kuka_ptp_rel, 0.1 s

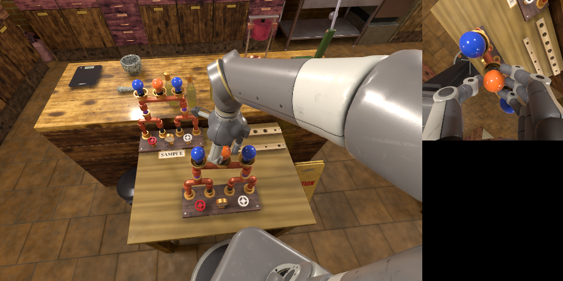R joints 15 2 71 119 -22 71 35, 292 333 401, 0 0 -100, 100 4 0, 42, tips 0 -30 176, 30 22 177, 0 35 179, -30 23 177. Torso joints 844. Base. Head 32 55. Camera 0 195 922, 48 30 -82, 53 -85 0

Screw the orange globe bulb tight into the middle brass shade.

PTP_REL {A1 -1.05, A2 0.35, A3 -1.00, A4 -0.16, A5 -0.25, A6 -0.02, A7 10.36}
GRIP(26.9)
